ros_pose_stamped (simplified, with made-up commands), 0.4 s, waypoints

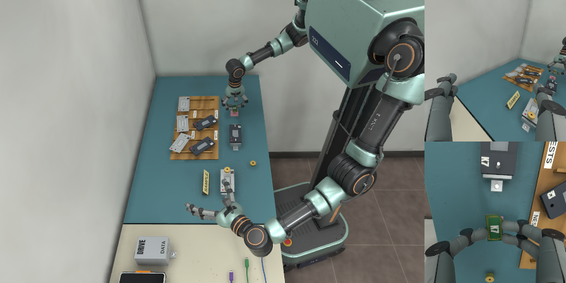R 285 -381 55, 0 0 -100, 98 -21 0, 20, tips 0 -20 129, 12 18 131, -12 17 131. L 573 162 226, 37 -91 -19, -93 -38 0, 126, tips 0 75 145, 12 -74 147, -12 -74 147. Base. Camera 679 687 1095, -16 -64 -75, -96 29 -4
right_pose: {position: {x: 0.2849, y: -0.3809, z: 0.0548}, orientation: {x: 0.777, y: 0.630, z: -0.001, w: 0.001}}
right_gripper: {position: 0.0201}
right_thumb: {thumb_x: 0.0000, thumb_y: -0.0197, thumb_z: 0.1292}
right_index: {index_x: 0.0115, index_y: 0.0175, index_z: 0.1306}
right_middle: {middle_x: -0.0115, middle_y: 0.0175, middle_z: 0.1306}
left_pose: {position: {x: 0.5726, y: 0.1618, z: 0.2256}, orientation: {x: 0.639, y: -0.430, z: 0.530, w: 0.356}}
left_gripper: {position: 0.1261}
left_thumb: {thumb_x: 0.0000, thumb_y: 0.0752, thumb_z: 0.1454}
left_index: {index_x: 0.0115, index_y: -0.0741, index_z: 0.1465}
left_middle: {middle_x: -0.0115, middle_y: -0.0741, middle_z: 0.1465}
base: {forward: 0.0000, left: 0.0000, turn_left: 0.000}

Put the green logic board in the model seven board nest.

right_pose: {position: {x: 0.3156, y: -0.2919, z: 0.0638}, orientation: {x: 0.802, y: 0.598, z: -0.001, w: 0.001}}
right_gripper: {position: 0.0055}
right_thumb: {thumb_x: 0.0000, thumb_y: -0.0148, thumb_z: 0.1268}
right_index: {index_x: 0.0115, index_y: 0.0139, index_z: 0.1288}
right_middle: {middle_x: -0.0115, middle_y: 0.0139, middle_z: 0.1288}
left_pose: {position: {x: 0.5729, y: 0.1630, z: 0.2251}, orientation: {x: 0.638, y: -0.430, z: 0.530, w: 0.356}}
base: {forward: 0.0000, left: 0.0001, turn_left: 0.001}
